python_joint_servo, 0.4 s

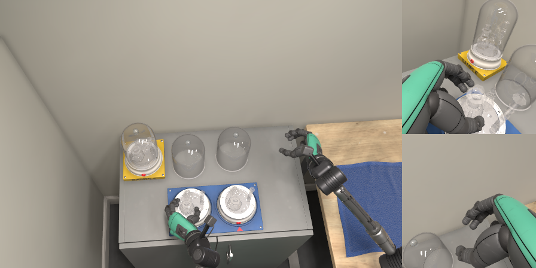R joints 32 33 -23 115 15 -77 93, 587 -176 268, 50 50 -71, 71 -71 0, 36, tips 15 21 124, 24 72 126, 6 72 125, -10 40 66, -22 39 60. L joints 6 25 -30 116 -24 -68 115, 517 158 108, 64 -35 -68, -53 -85 -5, 50, tips 15 -14 124, 24 -80 125, 6 -79 125, -10 -40 63, -21 -40 56. Torso joints 319. Camera 136 219 1406, 43 -12 -90, -25 -97 1
right.servo_j([0.564, 0.578, -0.407, 2.002, 0.264, -1.348, 1.629])
right.gripper.move(0.036)
right.move_thumb(0.015, 0.021, 0.124)
right.move_index(0.024, 0.072, 0.126)
right.move_middle(0.006, 0.072, 0.125)
right.move_ring(-0.010, 0.040, 0.066)
right.move_little(-0.022, 0.039, 0.060)
left.servo_j([0.098, 0.439, -0.518, 2.026, -0.418, -1.181, 2.003])
left.gripper.move(0.050)
left.move_thumb(0.015, -0.014, 0.124)
left.move_index(0.024, -0.080, 0.125)
left.move_middle(0.006, -0.079, 0.125)
left.move_ring(-0.010, -0.040, 0.063)
left.move_little(-0.021, -0.040, 0.056)
torso.move(0.319)

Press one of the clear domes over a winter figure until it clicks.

right.servo_j([0.563, 0.578, -0.407, 2.002, 0.265, -1.347, 1.629])
right.gripper.move(0.035)
right.move_index(0.024, 0.073, 0.126)
right.move_little(-0.021, 0.039, 0.060)
left.servo_j([0.088, 0.487, -0.491, 2.161, -0.366, -1.284, 1.966])
left.move_thumb(0.015, -0.015, 0.125)
left.move_ring(-0.010, -0.040, 0.066)
left.move_little(-0.021, -0.040, 0.058)
